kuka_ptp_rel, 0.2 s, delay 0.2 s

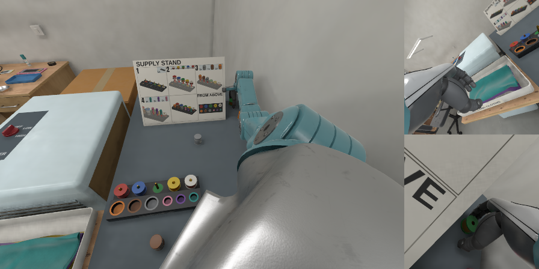R joints 29 45 50 53 8 -64 -4, 344 -802 20, -4 -3 -100, 53 -85 0, 61, tips 15 10 125, 21 86 126, 4 85 125. L joints 83 82 -89 140 49 -38 40, 418 218 147, 20 -14 -97, -80 55 -25, 32, tips 15 -23 124, 21 -70 125, 4 -70 125. Torso joints 306. Base. Head -59 46. Camera 110 -69 523, 36 -60 -72, -86 -51 0

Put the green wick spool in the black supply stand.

R: PTP_REL {A1 -0.02, A2 -0.37, A3 0.71, A4 0.64, A5 -0.03, A6 -0.81, A7 1.13}
R: GRIP(62.5)
L: GRIP(31.5)
